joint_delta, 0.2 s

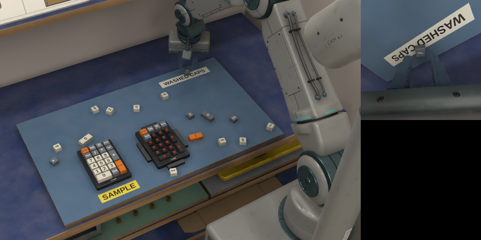R joints 7 46 6 88 -16 37 40, 675 -52 54, 17 -10 -98, 53 85 1, 28. Torso joints 517. Camera -366 642 1104, 58 -38 -72, -52 -85 3

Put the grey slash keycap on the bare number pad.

R497516495502498483504500
